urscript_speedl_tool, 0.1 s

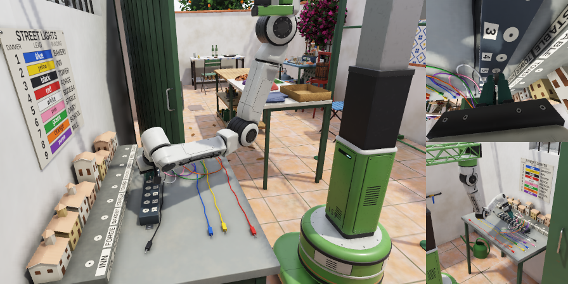R -260 491 880, -31 81 50, -85 0 -52, 11. Base. Camera 562, -1 38 92, 100 3 0

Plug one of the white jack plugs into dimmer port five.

speedl(in_tool([0.032, -0.007, 0.033, 0.00, 0.00, 0.00]), a=5)
rq_move(255)
set_base([0.000, 0.000, 0.00])
